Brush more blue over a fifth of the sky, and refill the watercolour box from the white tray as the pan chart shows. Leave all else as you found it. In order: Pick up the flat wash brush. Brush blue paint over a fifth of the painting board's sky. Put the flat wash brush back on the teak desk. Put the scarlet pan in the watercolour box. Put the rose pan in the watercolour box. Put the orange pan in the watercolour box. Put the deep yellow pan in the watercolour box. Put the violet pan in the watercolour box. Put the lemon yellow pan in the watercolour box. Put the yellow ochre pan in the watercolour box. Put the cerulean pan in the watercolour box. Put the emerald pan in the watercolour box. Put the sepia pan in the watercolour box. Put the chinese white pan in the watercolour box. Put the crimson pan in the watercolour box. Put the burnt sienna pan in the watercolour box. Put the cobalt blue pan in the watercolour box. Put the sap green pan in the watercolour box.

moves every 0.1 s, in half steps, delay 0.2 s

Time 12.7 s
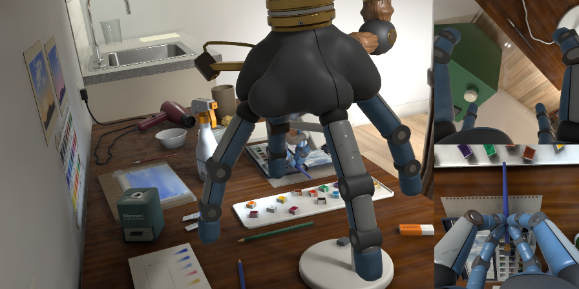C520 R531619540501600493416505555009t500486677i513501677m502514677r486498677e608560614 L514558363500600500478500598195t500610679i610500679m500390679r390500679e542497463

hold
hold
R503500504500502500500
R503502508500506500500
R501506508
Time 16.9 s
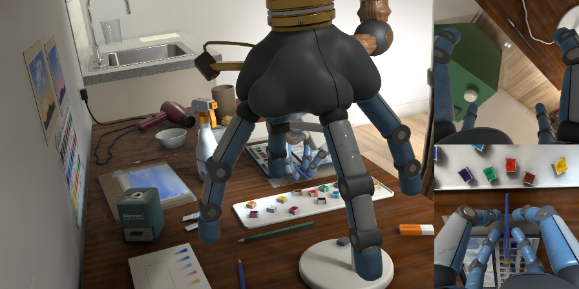C520 R533622531501600496417503555031t500475679i526500679m500526679r474500679e604560610 L514558363500600500478500598195t500610679i610500679m500390679r390500679e542497463

Rt500505500i495500500m500494500r505500500
Rt500505500i494500500m500494500r505500500
Rt500505500i494500500m500494500r505500500
Rt500501500i494500500m500499499r501500500
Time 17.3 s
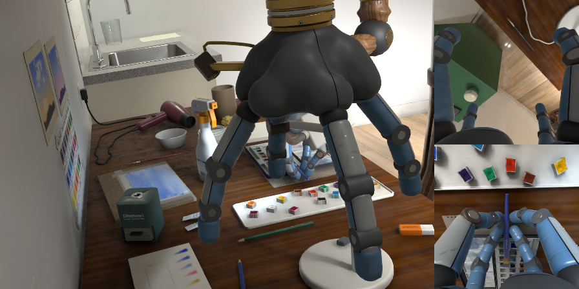C520 R533622531501600496417503555020t500481679i521500679m500520679r479500679e605560610 L514558363500600500478500598195t500610679i610500679m500390679r390500679e542497463

Rt500504497i493500496m499492495r507500496
Rt500509494i487499491m499486491r513501492
Rt500513493i483499489m499481489r519501489
Rt500511494i485497491m498484491r516503491
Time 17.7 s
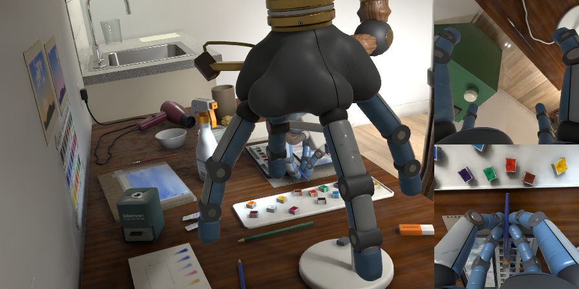C520 R533622531501600496417503555015t500483679i517501680m501517679r481499679e604560610 L514558363500600500478500598195t500610679i610500679m500390679r390500679e542497463

Ri486495492m497485492r513505493
Ri486494491m496485492
Rr512506493
hold
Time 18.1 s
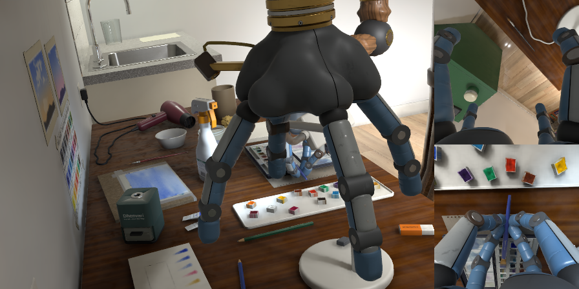C520 R533622531501600496417503555009t500486677i515503678m502514677r486497677e605560610 L514558363500600500478500598195t500610679i610500679m500390679r390500679e542497463

R502490502t500514491i478493486m496478486r519507488
R500476502t500516490i476492484m495475484r522507486
R497460505498500500500t500517489i475492483m495475483r522507485
R491444510494500499500r522508485
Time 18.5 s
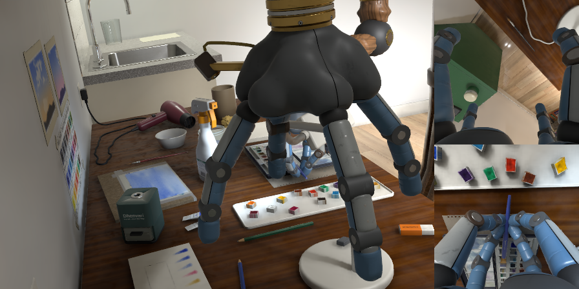C520 R533622531501600496417503555008t500486677i514503677m502514678r486497677e605560610 L514558363500600500478500598195t500610679i610500679m500390679r390500679e542497463

R479436518488500498500i476491483
R459434531477502498500r521509486
R446438541469504497500
R443444546467504497500i476490484m494476484r521510486
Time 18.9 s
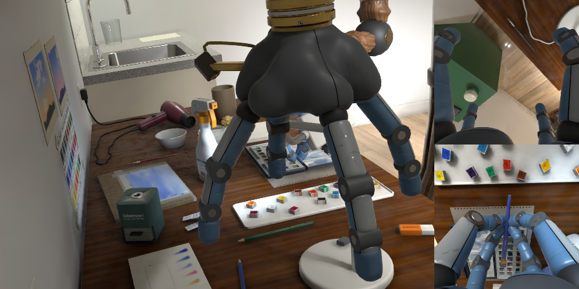C520 R531610533501600490417506555008t500486677i514503677m502514677r487497676e604560611 L514558363500600500478500598195t500610679i610500679m500390679r390500679e542497463

R441448546467504497500
R439446549467504497500i476489484
R439440549465504498500
R441438548465504498500i476488483m493476484r521511486
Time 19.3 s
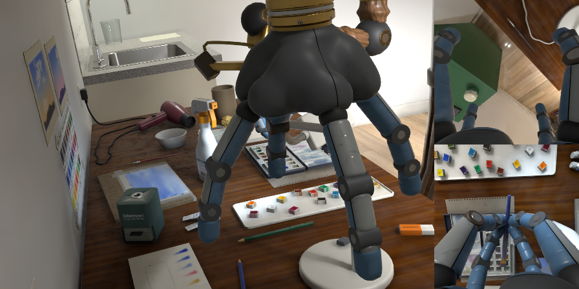C520 R518597541503594467418522554008t500486677i514503677m502514677r487497676e604560613 L514558363500600500478500598195t500610679i610500679m500390679r390500679e542497463

R441436548467504497500
R439438549467504497500
R435442547465504500500t501516490i475487483r521512486
R433446546465504500500
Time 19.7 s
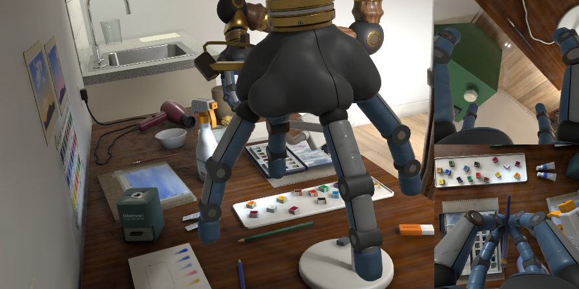C520 R504583550503582443421537549008t500486677i514502677m502514677r487497676e598559613 L514558363500600500478500598195t500610679i610500679m500390679r390500679e542497463

R434452541467504499500
R439462536471502499500t501517490i475486483m492476484r521513486
R452480528478502500500e454490491
R471504519484502501500t501517489i475485482r521514485
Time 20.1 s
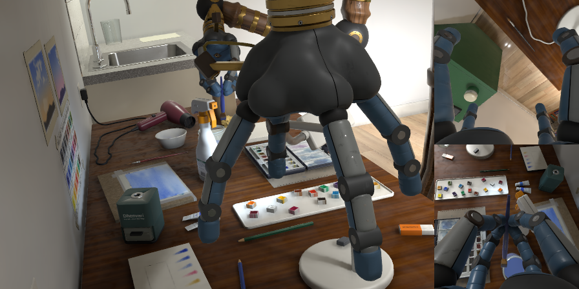C520 R489570559502565424422549540008t500486677i514502677m502514677r487497676e587558613 L514558363500600500478500598195t500610679i610500679m500390679r390500679e542497463

R487514510492502501500
hold
R500500502
Rt501517489i475484482m491476484r521515486
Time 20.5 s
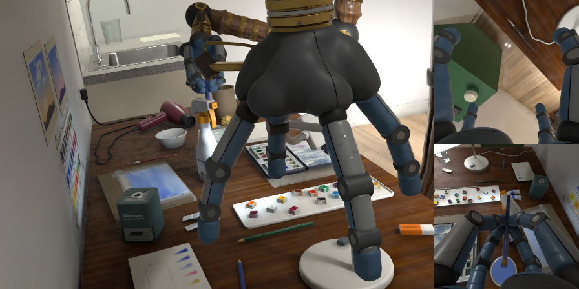C520 R481569563502555416423554534008t500486677i514502677m502514677r487498676e581556612 L514558363500600500478500598195t500610679i610500679m500390679r390500679e542497463

hold
R501508506t501517489m490476484r521516486
R502524510500500498500t501517489
R501540516t501517489
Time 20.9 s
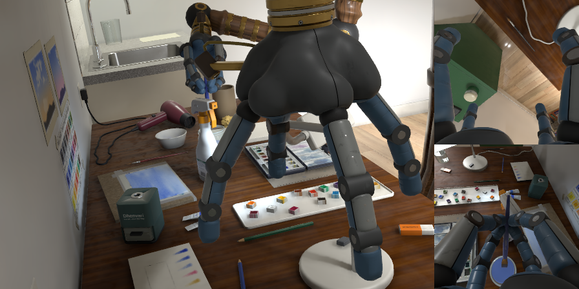C520 R481570563501555416423554534008t500486677i514502677m502514677r487498677e581556612 L514558363500600500478500598195t500610679i610500679m500390679r390500679e542497463

R499550520500502498500t501517489
R498554523t502517489r521516485
R498556525502502498500t502517489m489476483
R499550520t502517489
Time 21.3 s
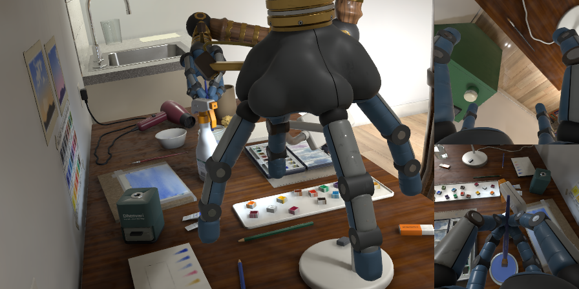C520 R480578566502555416424555534008t500486677i514502677m502514677r486498677e582557613 L514558363500600500478500598195t500610679i610500679m500390679r390500679e542497463

R501538516t502517489
R500522512500500498500t502517489
R495508507t502517489
R498500502t502517489m488476484
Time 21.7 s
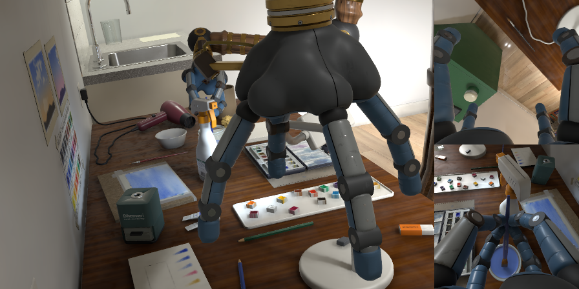C520 R480589570502555416425556535008t500486677i514502677m502514677r486498677e582557614 L514558363500600500478500598195t500610679i610500679m500390679r390500679e542497463

R510498500502500502500t502517489
R512498500t502517489
R502498502t502517488
Rt502517488
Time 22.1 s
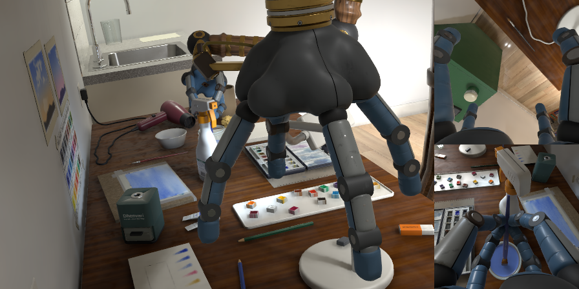C520 R480590570503555417425556535008t500486677i514502677m502514677r486498677e582557614 L514558363500600500478500598195t500610679i610500679m500390679r390500679e542497463

R498500502t502517489
Rt502517489m487476483
Rt502517489
Rt502517489
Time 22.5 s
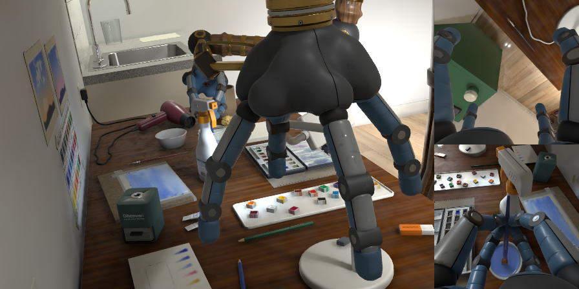C520 R480590570502555417425556535008t500486677i514502677m502514677r486498677e582557614 L514558363500600500478500598195t500610679i610500679m500390679r390500679e542497463

R502492500t502517489
R501480496t502517489
R502466489t502517489
R502456486t502517489m486476483
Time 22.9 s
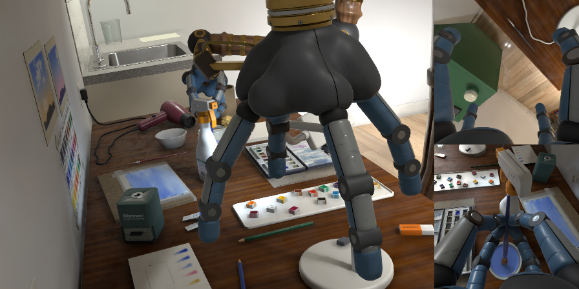C520 R480589570502555417425556535008t500486677i514502677m502514677r486498677e582557614 L514558363500600500478500598195t500610679i610500679m500390679r390500679e542497463

R501450484t502517489
R501446482t502517489
R503444481t502517489
R503444481t502517489
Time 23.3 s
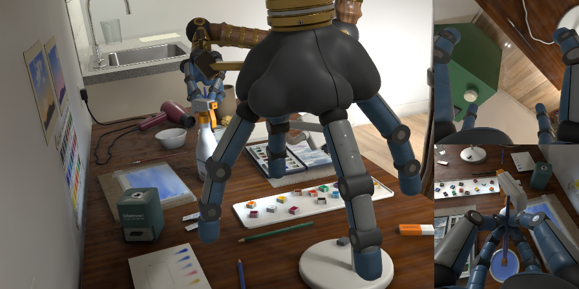C520 R480579566502555417425556535008t500486677i514502677m502514677r486498677e581556613 L514558363500600500478500598195t500610679i610500679m500390679r390500679e542497463

R514450475t502517489
R537464464500502502500t503517489
R561488453501506504500t503517489
R577514449501508506500t503517489m485476483
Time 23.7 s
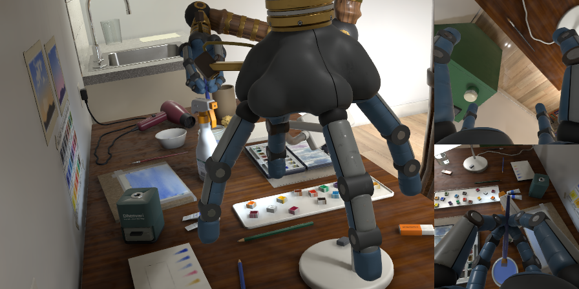C520 R482568561502556417425556536008t500486677i514502677m502514677r486498677e580556612 L514558363500600500478500598195t500610679i610500679m500390679r390500679e542497463

R584534446503508506500t503517489
R582542444503508506500t503517489
R577546441503508506500t503517489
R575546439503508506500t503517489
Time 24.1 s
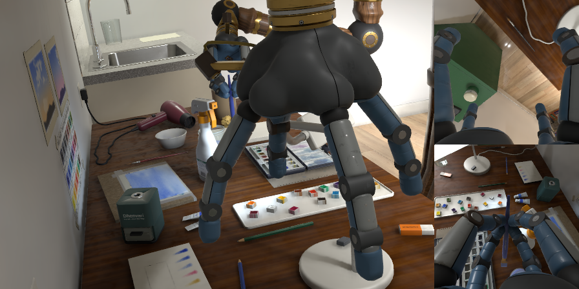C520 R498572549495559419425551542008t500486677i514502677m502514677r486498677e599560615 L514558363500600500478500598195t500610679i610500679m500390679r390500679e542497463

R575544437503508508500t503517489
R577540437503508508500t503518489
R571540442503508506500t503518489
R559542452503508506500t503518489m484476483
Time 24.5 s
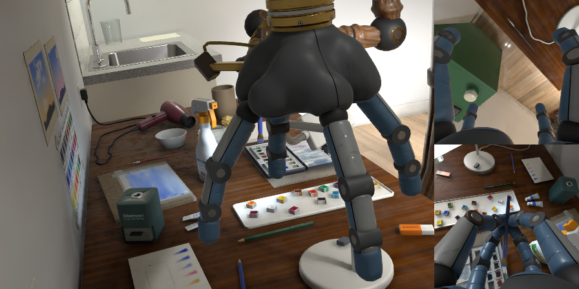C520 R515582535487561422426546548008t500486677i514502677m502514677r486498677e619560623 L514558363500600500478500597195t500610679i610500679m500390679r390500679e542497463

R541544469503506504500t503518488
R522540486t503518488
R508528497t503518488
R502512502t503518488
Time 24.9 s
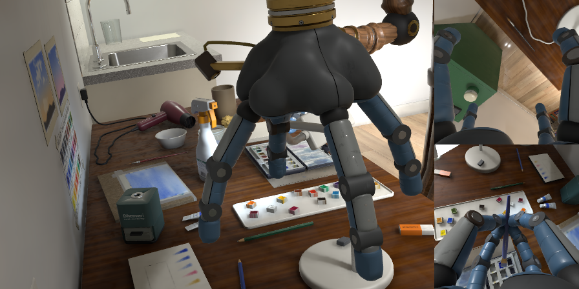C520 R526592525482562424427543553008t500486677i514502677m501514677r486498677e630558628 L514558363500600500478500598195t500610679i610500679m500390679r390500679e542497463

Rt503518488
Rt503518488
Rt503518488
R502504502t503518488
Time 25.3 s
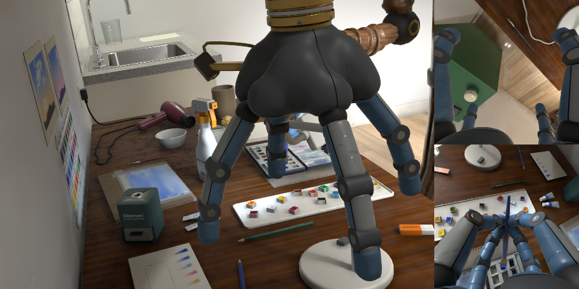C520 R526594525482562424427543553008t500486677i514502677m501514677r486498677e631557629 L514558363500600500478500598195t500610679i610500679m500390679r390500679e542497463

R501510504500500502500t503518488
R500514502t503518488
R501516496t503518488
R509514494t503518488
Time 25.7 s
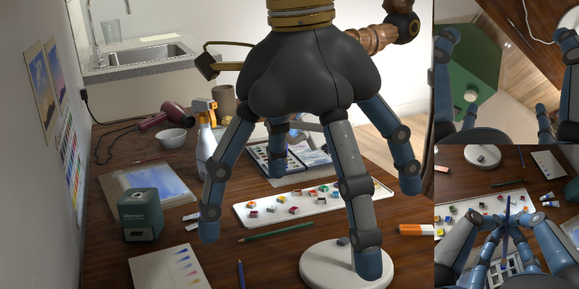C520 R526596525481562424427542553008t500486677i514502677m501514677r486498677e631557629 L514558363500600500478500598195t500610679i610500679m500390679r390500679e542497463

R522506498t503518488e506496513
R511502502t503518488
R474502502500500500500t503518488
R474500500t503518488
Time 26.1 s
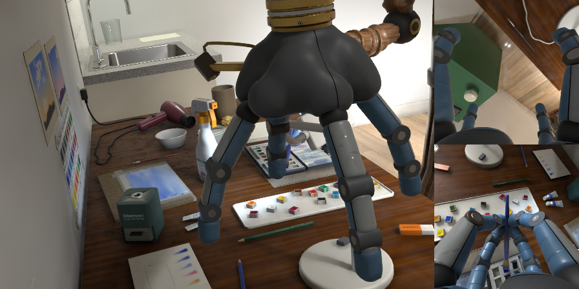C520 R529598524481562424426542553008t500486677i514502677m502514677r487498676e632557630 L514558363500600500478500598195t500610679i610500679m500390679r390500679e542497463

R516500501t503518488
R525500502t503518488
R486498502t503518488
R482498501t503518488
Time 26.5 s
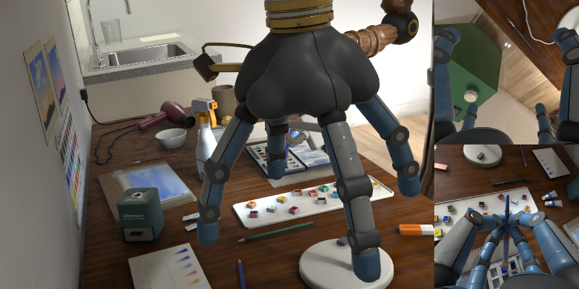C520 R527599524481563424426542553008t500486677i514502677m502514677r487498676e630557629 L513558363500600500478500598195t500610679i610500679m500390679r390500679e542497463

R518500501t503518488
R525500502t503518488
R486498502t504518488r520516486
Rt504518488
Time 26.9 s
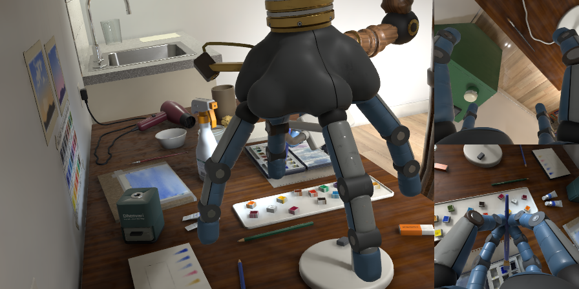C520 R528599524481563424426542553008t500486677i514502677m502514677r487498676e631557629 L513558363500600500478500598195t500610679i610500679m500390679r390500679e542497463

R519500503t504518488
R525500502t504518488
R486500502t504518488
Rt504518488
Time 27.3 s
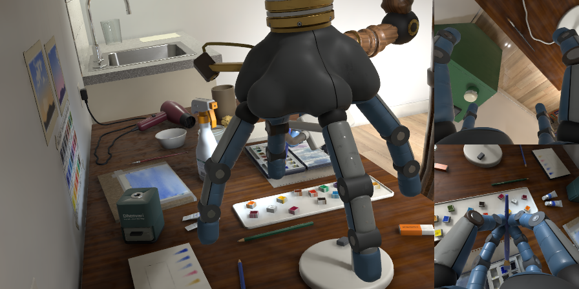C520 R528599524481563424426542553008t500486677i514502677m502514677r487498676e631557629 L513558363500600500478500598195t500610679i610500679m500390679r390500679e542497463

R518500501t504518488
R525500502t504518488
R486498502t504518488
R476498502t504518488
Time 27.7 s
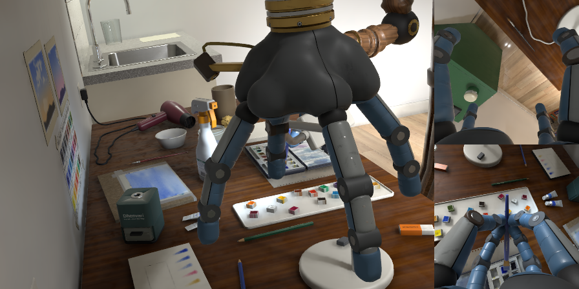C520 R528599524481563424426542553008t500486677i514501677m502514677r487498676e631557629 L513558363500600500478500598195t500610679i610500679m500390679r390500679e542497463

R511500502t504518488
R525500502t504518488
R509498503t504519488
R496498501t504519488
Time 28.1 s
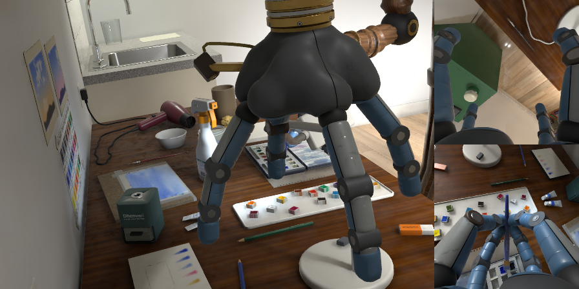C520 R527599524481563424426542553008t500486677i514502677m502514677r487498676e630557629 L513558363500600500478500598195t500610679i610500679m500390679r390500679e542497463

R496500501t504518488
Rt504518488
Rt504519488
Rt504519487
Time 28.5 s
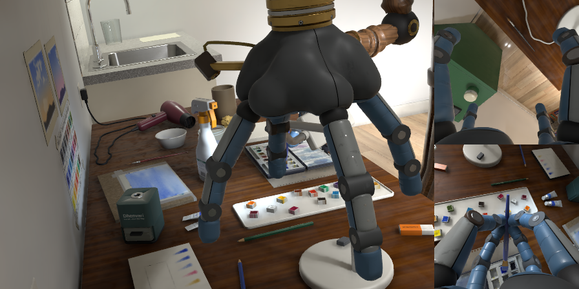C520 R526599524481563424426542553008t500486677i514502677m502514677r487498676e630557629 L514558363500600500478500598195t500610679i610500679m500390679r390500679e542497463

R511500502t504519487
R522500500t504519487
R510500500t504519488
R474500500t504519488
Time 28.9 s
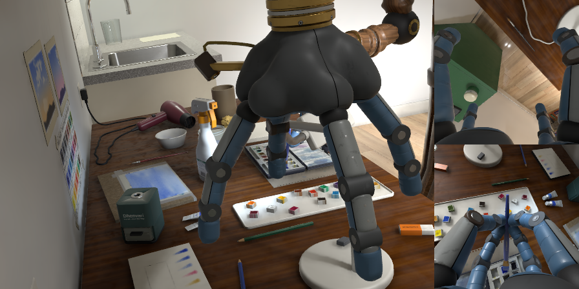C520 R527599524481563424426542553008t500486677i514502677m502514677r487498676e631557629 L514558363500600500478500598195t500610679i610500679m500390679r390500679e542497463

R474500502t504519488
R516500501t504519487
Rt504519487
R488498502t504519488r520516487
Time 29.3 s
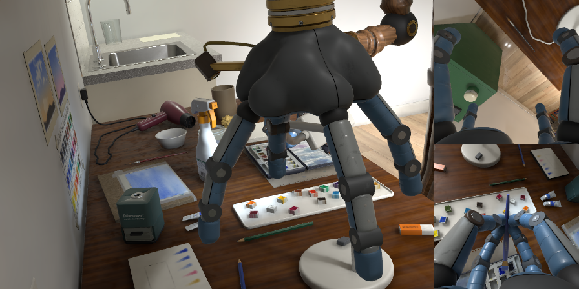C520 R525599523481563424427542553008t500486677i514502677m502514677r487498676e629558628 L514558363500600500478500598195t500610679i610500679m500390679r390500679e542497463

Rt504519488 L503496504
R516500501t504519488
R525500502t504519487
R486500502t504519488
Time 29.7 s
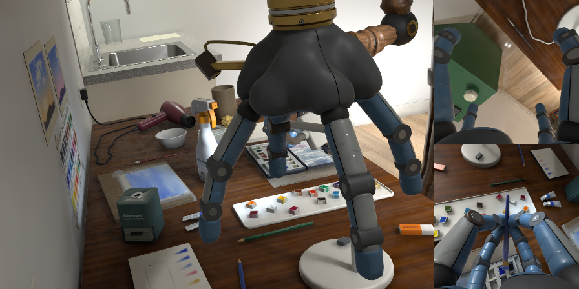C520 R525599523481563424426542553008t500486677i514502677m502514677r487498676e629558628 L514558363500600500478500597195t500610679i610500679m500390679r390500679e542497463

R480500503t504519487
R519500503t504519487r520516486
R525500502t504519487
R486500502t504519488
